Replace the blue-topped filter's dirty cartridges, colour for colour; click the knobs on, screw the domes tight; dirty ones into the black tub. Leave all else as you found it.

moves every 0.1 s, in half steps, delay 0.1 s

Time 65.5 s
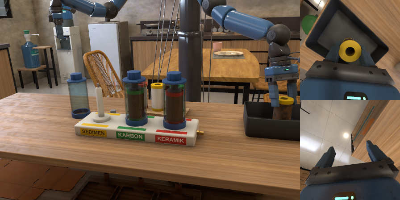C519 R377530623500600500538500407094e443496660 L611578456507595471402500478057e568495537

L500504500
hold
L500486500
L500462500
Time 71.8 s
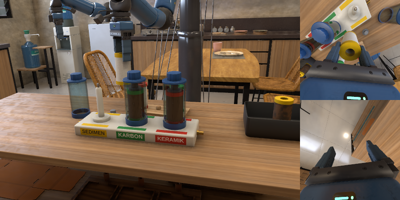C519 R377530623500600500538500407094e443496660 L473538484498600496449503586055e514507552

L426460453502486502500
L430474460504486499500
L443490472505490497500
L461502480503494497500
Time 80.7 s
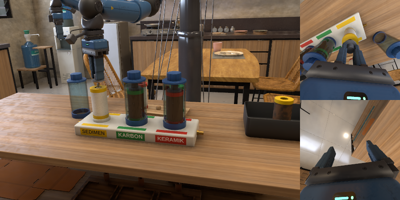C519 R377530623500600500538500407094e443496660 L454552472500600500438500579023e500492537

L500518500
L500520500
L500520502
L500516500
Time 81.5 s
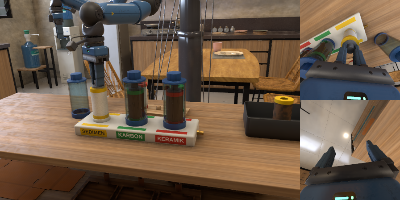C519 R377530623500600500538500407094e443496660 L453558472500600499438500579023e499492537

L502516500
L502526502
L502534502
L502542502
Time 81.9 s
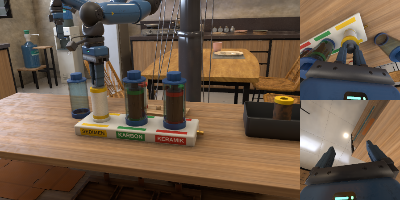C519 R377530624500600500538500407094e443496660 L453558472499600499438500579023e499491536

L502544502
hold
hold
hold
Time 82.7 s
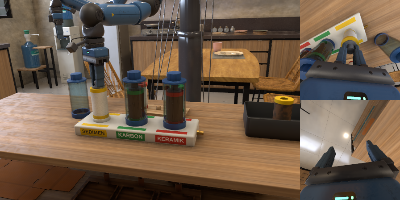C519 R376531622500600500538500407094e443496660 L453559472500600500438500578023e499492537

L500490502
hold
L500490502500500500540
L500490502500500500540
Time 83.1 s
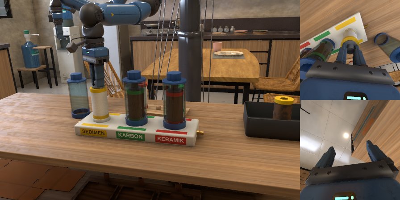C519 R377530623500600500538500407094e443496660 L453559472500600500438500578023e499492537

L500490502500500500540
L503494503500500500540
L502500502500500500540
L500502500500500500536
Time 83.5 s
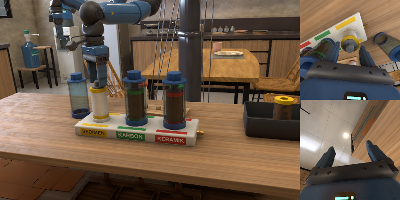C519 R377530623500600500538500407094e443496660 L454558472500600500438500578063e499492537

hold
hold
hold
hold
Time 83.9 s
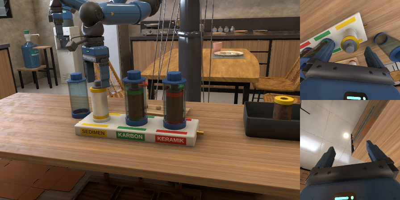C519 R377530623500600500538500407094e443496660 L453558472500600500438500578094e499492537

L502494502
L502478500
L500462500
L492458510500504500500
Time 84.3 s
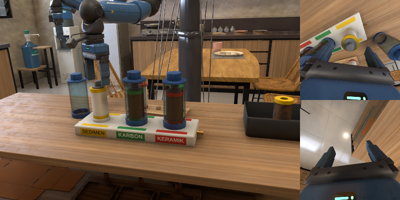C519 R377530623500600500538500407094e443496660 L453555472500600500438500578094e499492537

L482464522500506500500
L470478541502510500500
L457492558502514500500
L446500571500518500500
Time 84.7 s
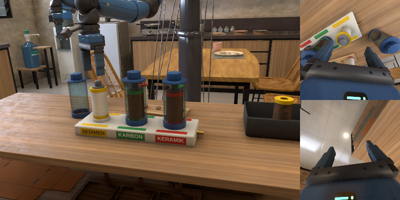C519 R377530623500600500538500407094e443496660 L448548478500600500443500582094e498494540

L441504576500520500500
L439506579500520500500
L441508576500518500500
L446512571500518500500
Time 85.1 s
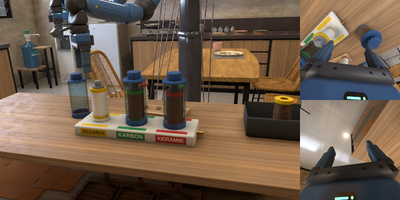C519 R377530623500600500538500407094e443496660 L435549495500600500456500590094e494497549

L450514564500518500500
L462512549500514500500
L474510532500508500500
L487506517
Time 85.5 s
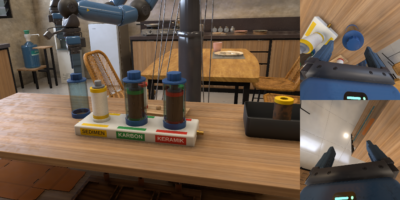C519 R377530623500600500538500407094e443496660 L425552508500600499466501594094e490498555

hold
hold
hold
hold
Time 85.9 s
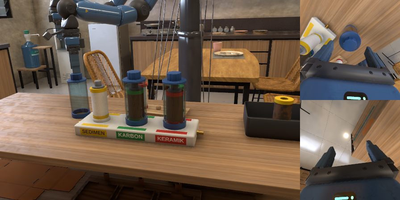C519 R377530623500600500538500407094e443496660 L425553509500600499467501594094e489498556

L500524500
L500554500
L500576500
L500584500500502502500
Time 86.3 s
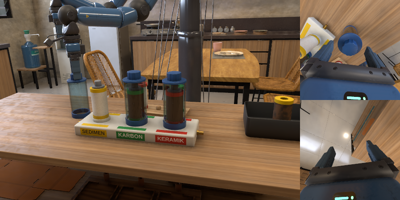C519 R377530623500600500538500407094e443496660 L424561509500600500467501594094e489498556

L502570502
L502548502
L500524500
hold
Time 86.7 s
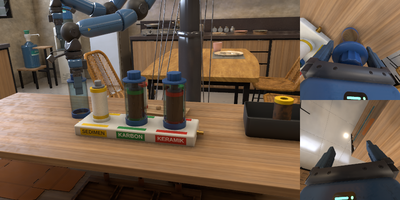C519 R377530623500600500538500407094e443496660 L425575509500600500468500595094e488496555

hold
hold
L500498500500500500460
L500498500500500500460
L500500500500500500460
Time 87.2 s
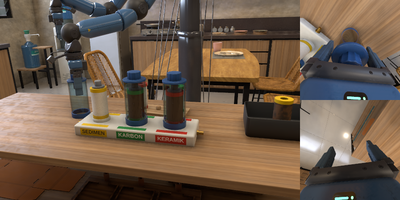C519 R377530623500600500538500407094e443496660 L424575509500600500468500595094e488496554

hold
L500498500500500500460
L500498500500500500490
L500494500500500500490
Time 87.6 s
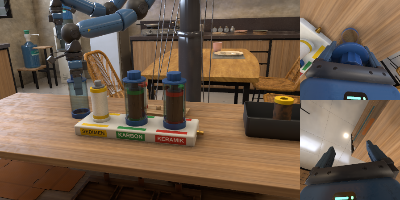C519 R377530623500600500538500407094e443496660 L424575509500600500468500595079e487496554

L502474500500500500490
L503452497500498500500
L509428486500494500500
L517412474498490500500
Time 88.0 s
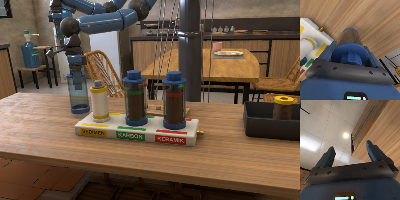C519 R377530623500600500538500407094e443496660 L425568508500600500466500594078e489497555

L524408460498486500500
L529410453498484500500
L531410446496482501500
L533412446496482499500
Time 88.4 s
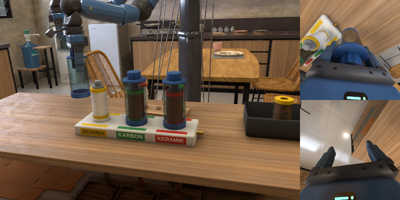C519 R377530623500600500538500407094e443496660 L430548499499600498456501590078e491497552

L533416446496482499500
L534420441496482501500
L542426438498482500500
L550438436498482500500
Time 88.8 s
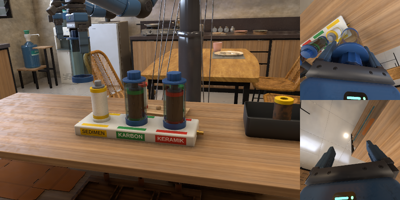C519 R377530623500600500538500407094e443496660 L438530486499600495444504583078e492494546

L553462441500484498500
L553488452502488498500
L546522465504492499500
L534548476506492501500
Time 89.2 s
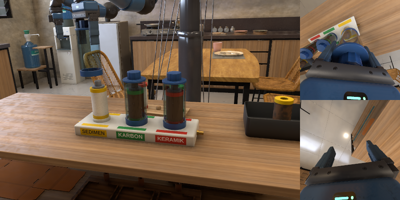C519 R377530623500600500538500407094e443496660 L449524474500600496436504576078e495490538

L522562487506494501500
L511568495504498501500
L504576499
L500582502
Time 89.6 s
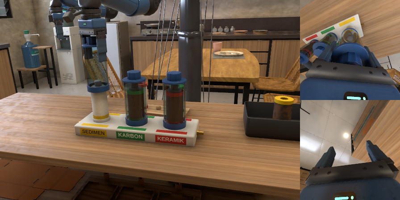C519 R377530623500600500538500407094e443496660 L453539472500600500433500574078e499491536

L500582502
L500578500
L500564500
L500546500
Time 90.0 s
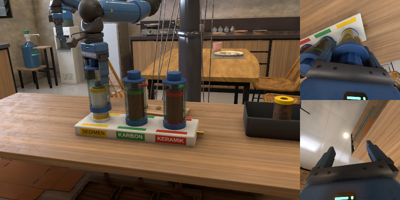C519 R377530623500600500538500407094e443496660 L453557472500600500433500574078e499492537

L500528500
L500516502
L500506502
hold
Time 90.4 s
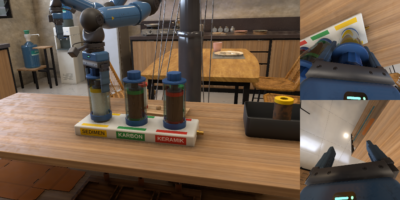C519 R377530623500600500538500407094e443496660 L453562472500600500433500574078e499491537

hold
L500504502502542500500
L500504502500586500500
L502504502500602500500
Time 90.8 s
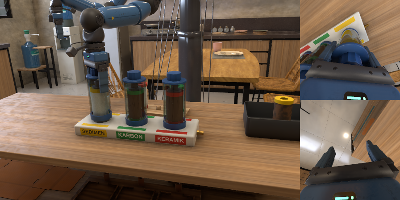C519 R377530623500600500538500407094e443496660 L453562472500600500451500587078e499491536

L500504502500604500500
L500504502500604498500
L500504502500604498500
L500504502500604498500
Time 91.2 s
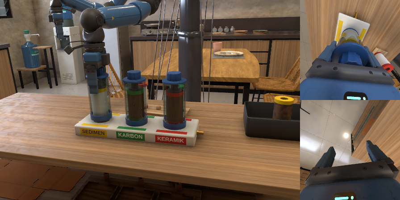C519 R377530623500600500538500407094e443496660 L453563472499600500526500597078e499491536

L500504502500604498500
L500504502500604498500
L502504502500604500500
L502504502500604500500
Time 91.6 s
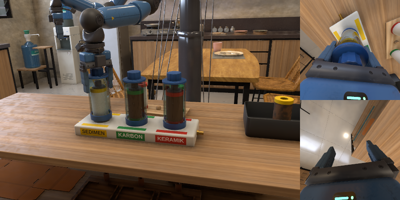C519 R377530623500600500538500407094e443496660 L453563472500600500586500551078e499491536

L500504502500604500500
L500504502500604500500
L500504502498606500500
L500504502498606500500
